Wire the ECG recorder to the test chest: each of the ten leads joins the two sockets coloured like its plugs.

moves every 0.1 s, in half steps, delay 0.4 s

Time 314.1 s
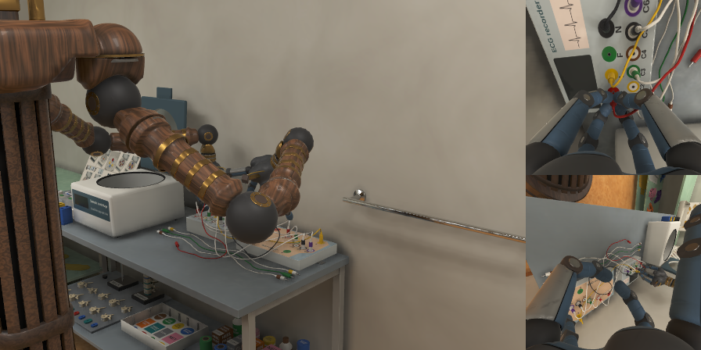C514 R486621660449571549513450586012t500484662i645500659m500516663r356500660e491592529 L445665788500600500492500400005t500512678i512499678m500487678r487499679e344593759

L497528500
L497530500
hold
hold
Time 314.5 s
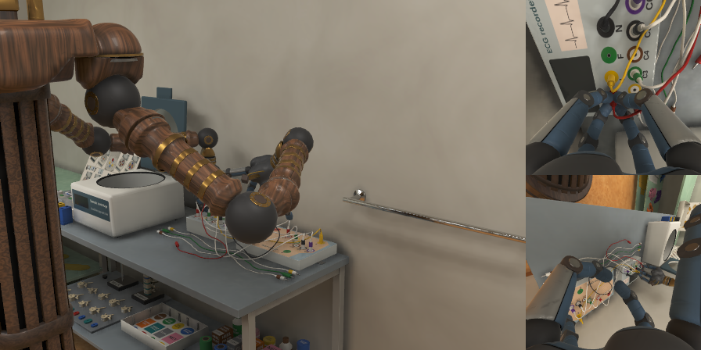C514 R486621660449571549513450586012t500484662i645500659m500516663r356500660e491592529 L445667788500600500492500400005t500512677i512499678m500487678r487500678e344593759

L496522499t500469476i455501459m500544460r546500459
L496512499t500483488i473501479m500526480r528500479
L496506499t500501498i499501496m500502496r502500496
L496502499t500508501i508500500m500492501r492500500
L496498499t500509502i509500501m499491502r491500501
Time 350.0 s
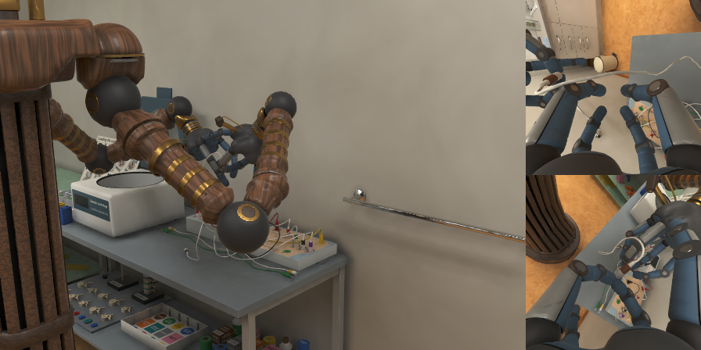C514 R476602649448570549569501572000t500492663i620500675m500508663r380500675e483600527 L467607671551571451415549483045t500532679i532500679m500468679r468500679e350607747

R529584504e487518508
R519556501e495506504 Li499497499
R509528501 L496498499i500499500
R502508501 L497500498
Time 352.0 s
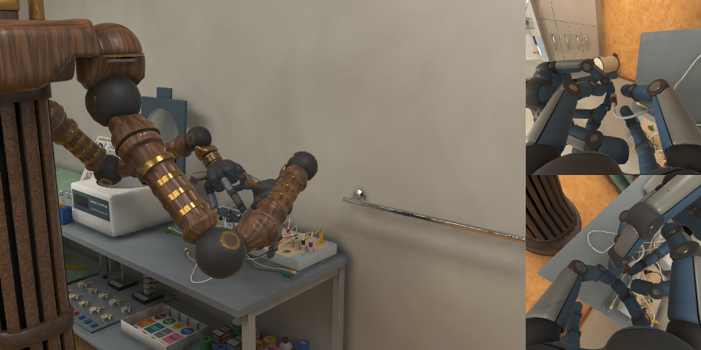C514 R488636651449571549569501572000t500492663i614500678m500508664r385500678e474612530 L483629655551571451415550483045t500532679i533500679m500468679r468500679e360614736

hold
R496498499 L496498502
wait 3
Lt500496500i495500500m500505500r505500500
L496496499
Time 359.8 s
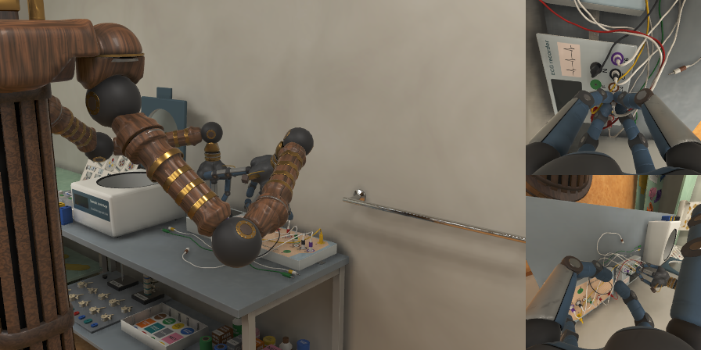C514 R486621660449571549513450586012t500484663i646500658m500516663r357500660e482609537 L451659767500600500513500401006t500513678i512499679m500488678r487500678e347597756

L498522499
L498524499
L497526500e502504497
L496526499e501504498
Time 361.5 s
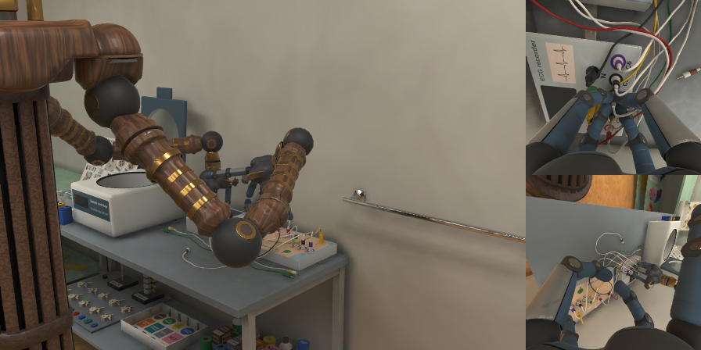C514 R486621660449571549513450586012t500484663i646500658m500516663r357500660e483609537 L451667767500600500513500401006t500514677i513500678m500488677r487500678e347601754

L497490500t500499500i501500501m502492503
L497472500m502493503
L496450502i499500500r501500500e505476513
L498426503e505466521
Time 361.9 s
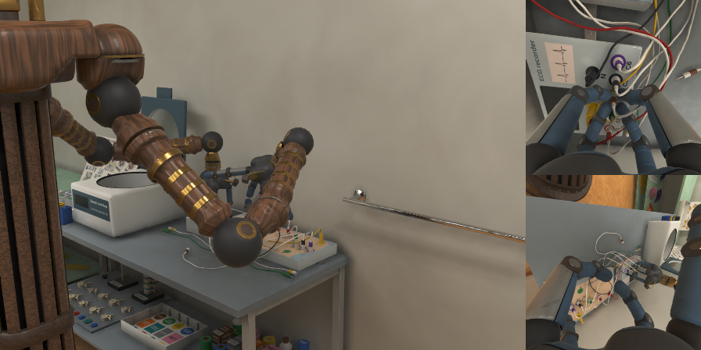C514 R486621660449571549513450586012t500484663i646500658m500516663r357500660e483609537 L451667767500600500513500401021t500522679i521500679m499481678r479500678e347601754

L496410502m500501500e509462521
L496414499m499504499e510466517
L497428500r501500500e511468515
L498456499e510474514
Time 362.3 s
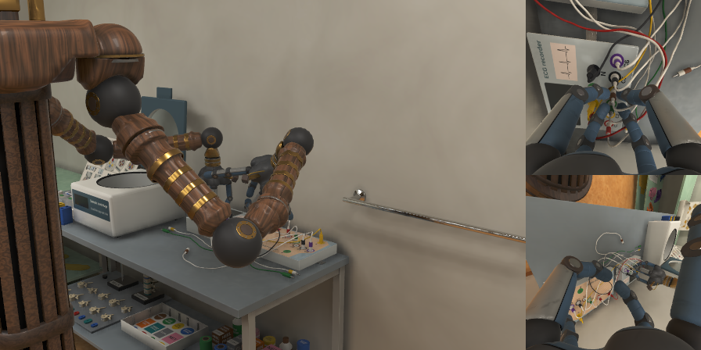C514 R486621660449571549513450586012t500484663i646500658m500516663r357500660e482609537 L451659767500600500513500401026t500521679i522500679m501475680r478500679e347597756

L498478499m500502499e505476513
L497492500
hold
hold
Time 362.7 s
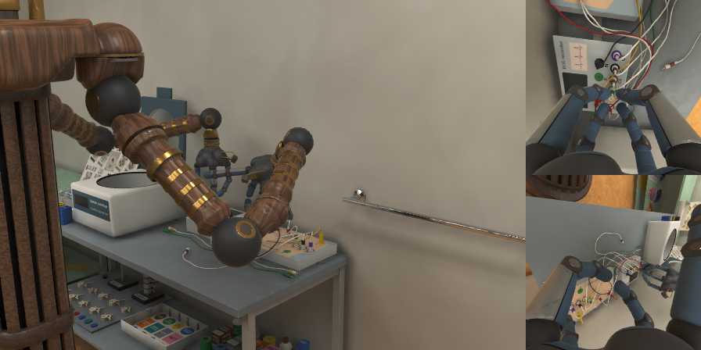C514 R486621660449571549513450586012t500484663i646500658m500516663r357500660e482609537 L451642767501600500513500401023t500521679i521500679m500478680r479500679e348590760

hold
Rt500496503i499500501m500504503r498500498
Rt500476514i490500508m500524514r506500505
Rt500449519i477500515m500553520r519500513
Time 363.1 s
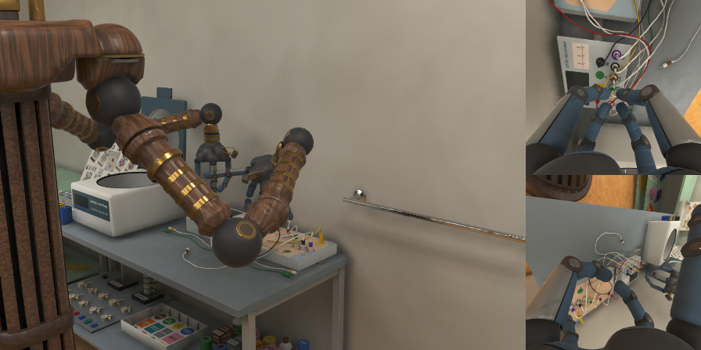C514 R486621660449571549513450586012t500484663i646500658m500516663r357500660e483609537 L451641767500600500513500401022t500521679i521500679m500479679r479500679e348588761

Rt500427513i469500518m500577513r528500516
Rt500434501i475500513m500569501r524500511
Rt500459495m500543495
hold
hold
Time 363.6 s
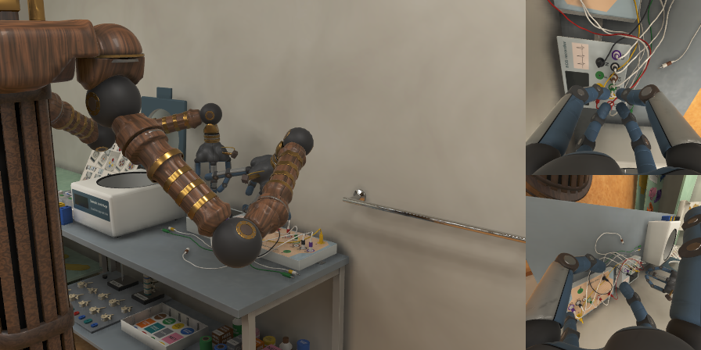C514 R486621660449571549513450586088t500445682i630500669m500553682r371500671e482609537 L451641767500600500513500401022t500521679i521500679m500479679r479500679e348588761

hold
Lt500505502i506500502m500495502r493500502
Lt500526507i532500508m500474507r463500509
Lt500556508i572500506m500443508r416500502
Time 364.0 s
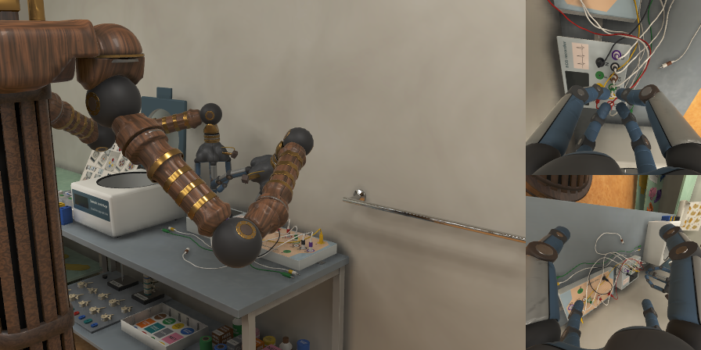C514 R486621660449571549513450586195t500391679i611500679m500609680r390500679e482609537 L451641767500600500513500401022t500521679i521500679m500479679r479500679e348588761

Lt500570500i607500482m500425499r394500482
Lt500560492i588500473m500437492r424500477
Lm500463491r460500479
Li519500487r487500490
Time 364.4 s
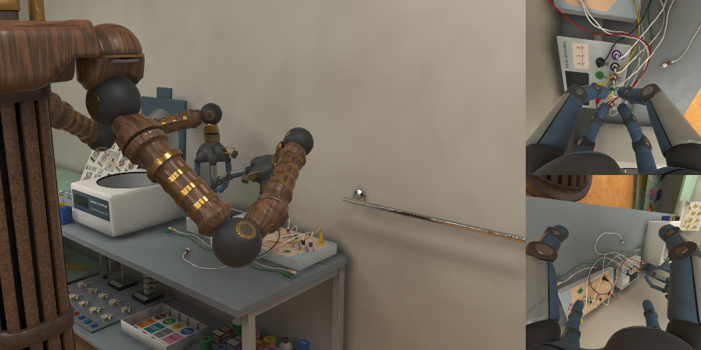C514 R486621660449571549513450586195t500390679i611500679m500609679r390500679e482609537 L451641767500600500513500401055t500538685i540500685m500464684r457500686e348588761

Li509500492r489500492
Lr493500494
Rt500504500i496500500m500498499r503500500 Lt500493500m500503500r489500490
Rt500509500i491500500m500492499r509500500 L497498498500502500500t500486500m500509500
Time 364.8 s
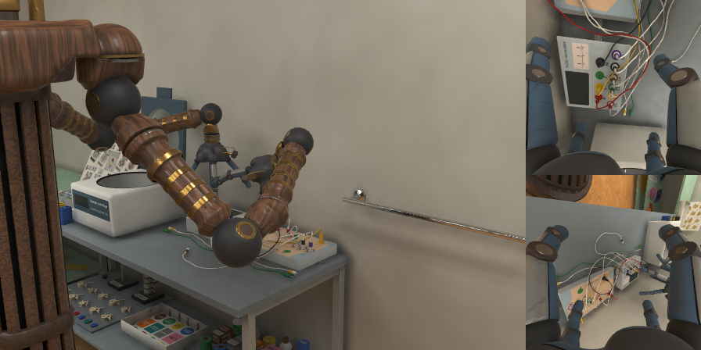C514 R486621660449571549513450586195t500390679i611500679m500609679r390500679e482609537 L451641767500600500513500401195t500608680i639500663m500393680r368500669e348588761

Rt500512500i489500500m500489500r512500500 L495498497500504500500m500512500
Rt500510500i489500500m500489500r512500500 L493500493500510500500t500492500m500511500
Rt500507500i489500500m500489500r512500500 L489502488500516500500t500495500m500511500
Rt500505500i489500500m500489500r512500500 L485504480501526498500t500496500m500511500
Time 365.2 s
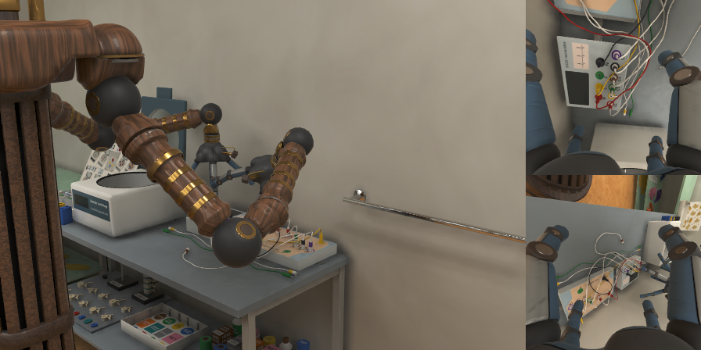C514 R486621660449571549513450586194t500393679i607500679m500607679r392500679e482609537 L451641767500600500513500401192t500605679i645500658m500393679r362500665e348588761

Rt500505500i489500500m500489500r512500500 L481504475500534500500t500495500m500511500
Rt500506500i489500500m500489500r512500500 L479504471500538500500t500494500m500511500e485498504
Rt500507500i489500500m500489500r512500500 L477504469500540500500t500492500m500512500e484496506
Rt500508500i489500500m500489500r512500500 L476506468500542500500t500492500m500512500e485498504
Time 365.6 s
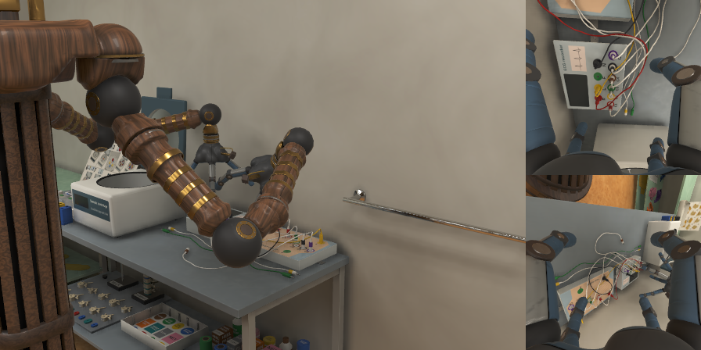C514 R486621660449571549513450586167t500406679i593500679m500592679r409500679e482609537 L450641765500600500503500400165t500593679i646500657m500408679r360500663e346589761

Rt500509500i489500500m500488500r512500500 L477506467497544500500t500492500m500512500e485498504
Rt500509500i489500500m500488500r512500500 L479506468497542500500t500493500m500512500
Rt500509500i488500500m500488500r512500500 L479506468500542500500t500492500m500512500
Rt500509500i488500500m500488500r512500500 L477506467500542500500t500492500m500512500
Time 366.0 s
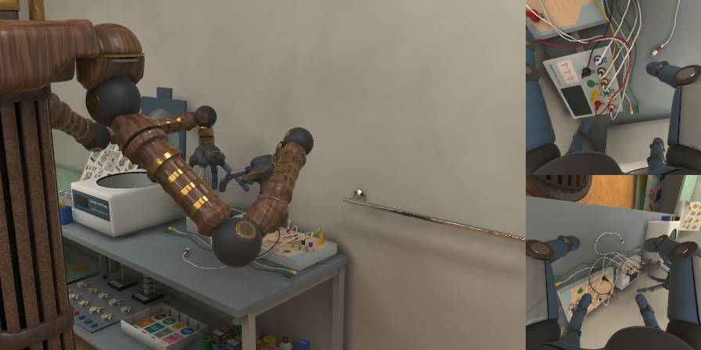C514 R486621660449571549513450586145t500414679i579500679m500579679r424500679e482609537 L445642758500600501473501404143t500584679i646500657m500422679r360500663e341589762

Rt500510500i488500500m500488500r512500500 L476506468500542500500t500492500m500512500
Rt500512500i487500500m500488500r512500500 L477504469500542500500t500489500m500512500e488490506
Rt500512500i487500500m500487500r512500500 L479504468499542502500t500488500m500513499
Rt500512500i487500500m500487500r512500500 L479504468499542502500t500488500m500513494
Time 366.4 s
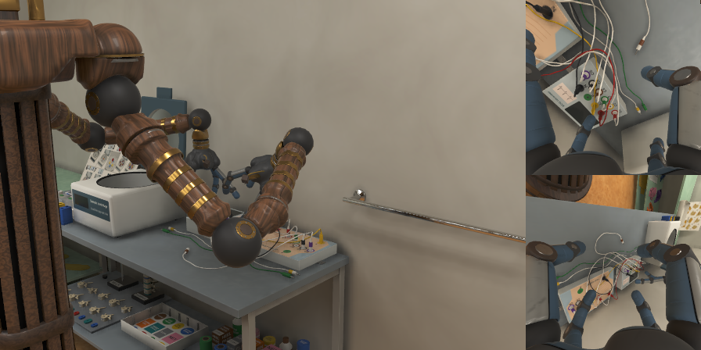C514 R486621660449571549513450586119t500426679i565500679m500564679r438500679e482609537 L441644751501600500443501418118t500574679i646500657m500437679r360500663e337589763

Rt500513500i487500500m500487500r512500500 L477506467500542500500t500488500m500512490
Rt500513500i487500500m500487500r513500500 L476506468500542500500t500487500m500511487
Rt500513500i488500500m500489500r506500500 L479506468499542502500t500487495m500511490e493490507
Rt500513500i493500500m500494500r506500500 L479506468499542502500t500487490m500511494e494488508
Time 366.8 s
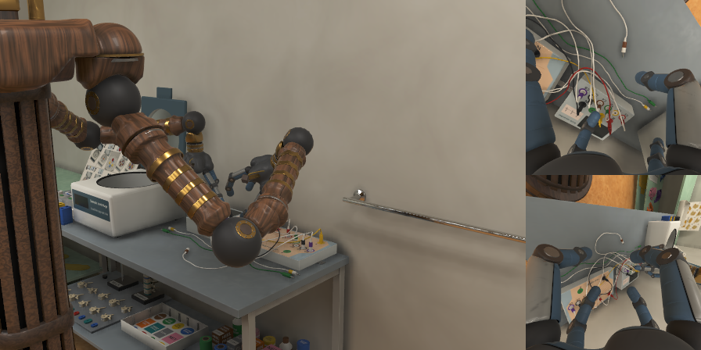C514 R486621660449571549513450586089t500440679i550500679m500549679r453500679e482609537 L437645744500600500419500441089t500561679i646500657m500452678r360500663e334588764

Rt500513499i496500499m500496499 L479510471500540500500t500489487m500510497e492494504
Rt500507497i488500495m500488495r513500495 L481522475498534499500t500489489m500511499e490502500
Rt500502500i499500500m500499500r501500500 L485538480498526499500t500490494m500512500e493508495
Rt500504499i494500498m500495498r506500498 L489558488500518500500t500493497m500505500
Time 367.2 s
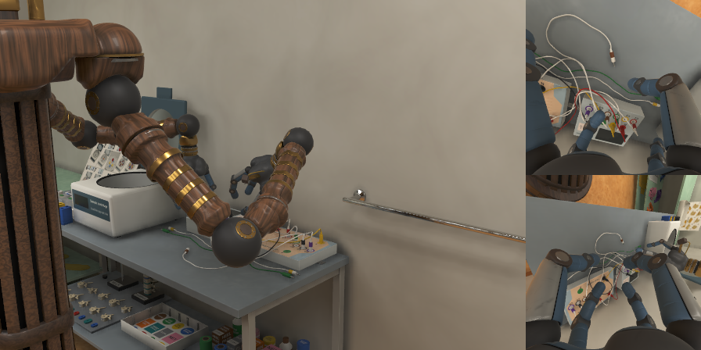C514 R486621660449571549513450586058t500457679i535500680m500535679r465500679e482609537 L432647737500600500405500470057t500544676i646500657m500467664r360500663e332586765

Rt500514495i483500492m500484492r516500492 L493574493500510500500t500495499m500505499
Rt500499501i502500501m500502501r498500501 L495582497500504500500t500496500
Rt500496503i509500504m500508504r491500504 L497582498t500496500m500503500
Ri513500505m500512505 L497570498t500494500e500526486
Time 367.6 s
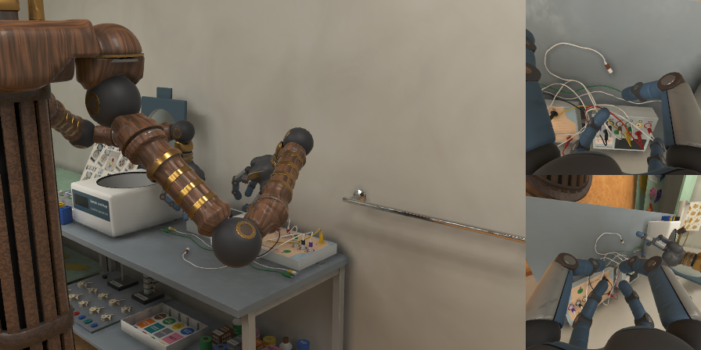C514 R486621660449571549513450586043t500466678i529500678m500529678r471500678e482609537 L429654732501600500400501494029t500529663i646500657m500481663r360500663e330588764

Rr494500502 L497554500t500495500
L497532500t500495500
L498516499t500495500
Lt500496497i498500502m500506496r495500496
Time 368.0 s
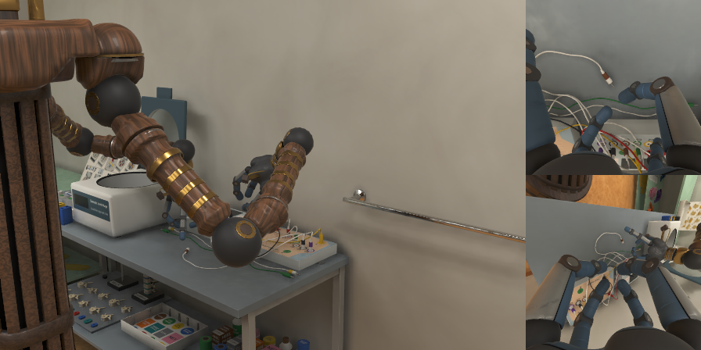C514 R486621660449571549513450586041t500469679i529500678m500529678r471500678e482609537 L429672731500600500400500497021t500524663i646500657m500484663r360500663e329595760

Lt500498500i500500501m500499500r494500495
Lm500499501r496500497
Lm500497502r497500497
hold
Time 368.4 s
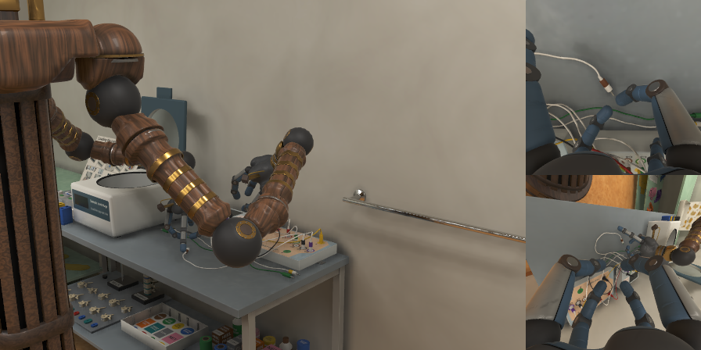C514 R486621660449571549513450586044t500468679i532500679m500532679r468500679e483609537 L429678731500600500400500497013t500517663i646500657m500485663r360500663e329597759

L498502499500498500500
L498506499500494500500
L501516498500492500500
L501526498500492500500
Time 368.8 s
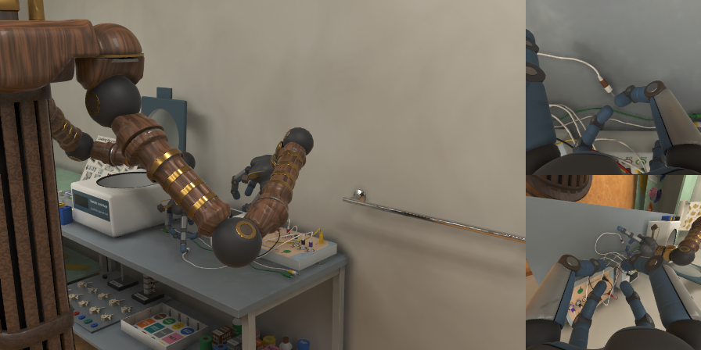C514 R486621660449571549513450586044t500468679i532500679m500532679r468500679e483609537 L429678731501600500400501497012t500516663i646500658m500485663r355500659e329597759

L501534498
L498532499
L497522500
L497510500
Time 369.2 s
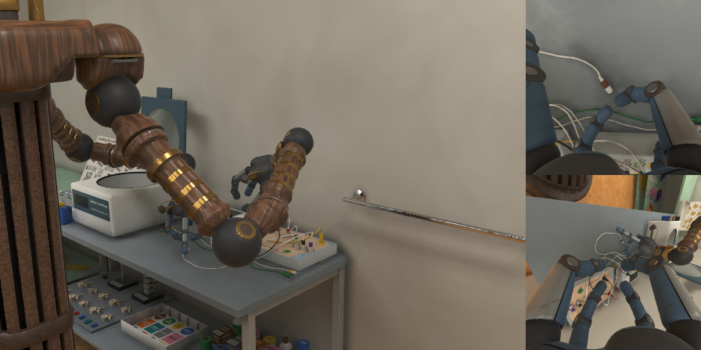C514 R486621660449571549513450586044t500468679i532500679m500532679r468500679e483609537 L429681731500600500400500492012t500516663i646500658m500484663r354500658e329600758

L497504500
hold
hold
L498498499
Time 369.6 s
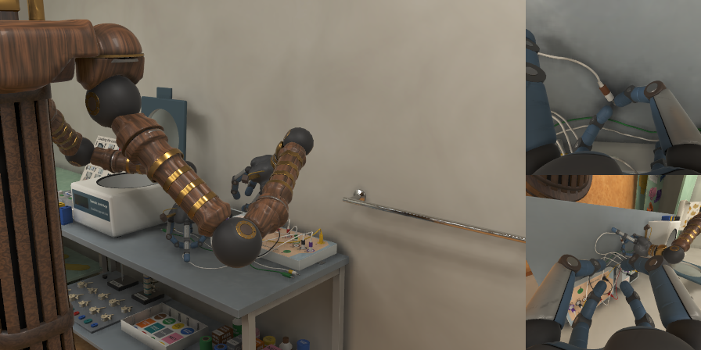C514 R486621660449571549513450586044t500468679i532500679m500532679r468500679e483609537 L430687731500600500400500491012t500516663i646500658m500484663r354500658e329602756

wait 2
Lt500495500m500505500
hold
Lt500495500m500505500
Lt500495500m500506500
Lt500495500m500505500
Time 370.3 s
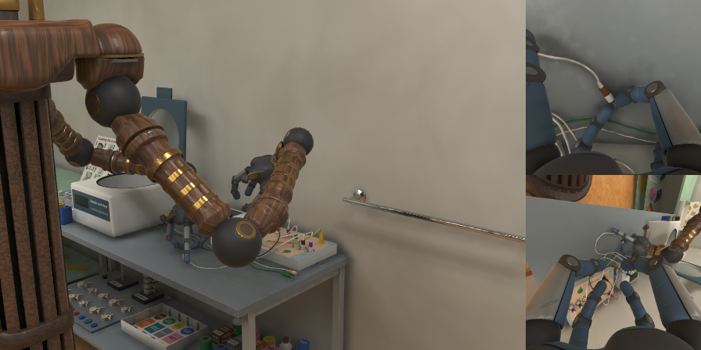C514 R486621660449571549513450586044t500468679i532500679m500532679r468500679e483609537 L430688731500600500400500491012t500516663i646500658m500484663r354500658e329602756

Lt500498498m500504497
Lt500492492i497500503m500513488r505500504
Lt500486486i493500506m500522479r508500506
Lt500483484i493500506m500525475r508500506
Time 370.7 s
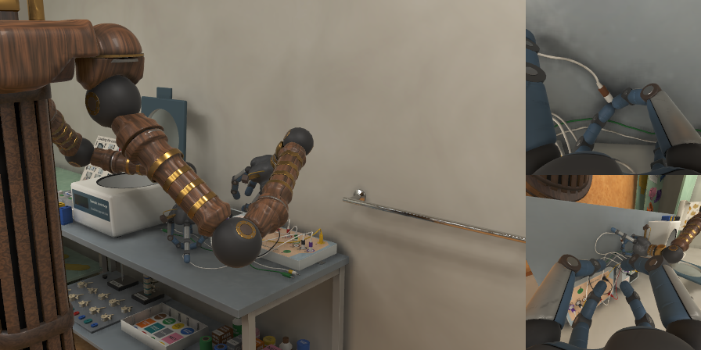C514 R486621660449571549513450586044t500468679i532500679m500532679r468500679e483609537 L430688731500600500400500491000t500509663i646500658m500491664r354500658e329602756

Li492500506r508500506
R496498502 Lt500482484i492500506m500526475r508500506
R494496505 Li492500506r508500505
R483490520 L497492500i492500505r508500505
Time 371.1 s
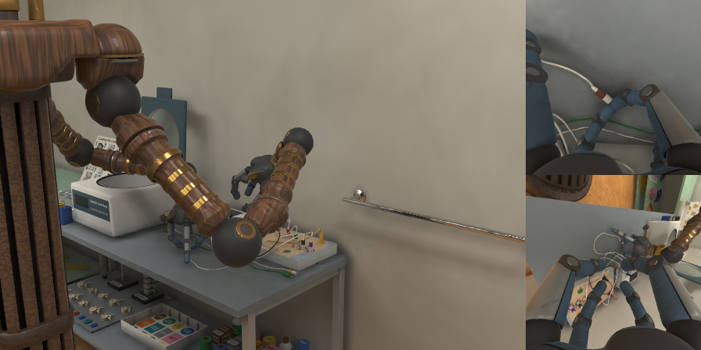C514 R486621660449571549513450586044t500468679i532500679m500532679r468500679e483609537 L430688731500600500400500491000t500508662i641500662m500492662r360500662e329602756

R472482544 L497482500i493500505m500527474r508500505
R456474569e539488552 L497468500498498499500i495500503r508500505e503484510
R444466593e550482572 L498452499i496500502r508500504
R440462599e551482585 L502438497492494497500i499500500r509500504
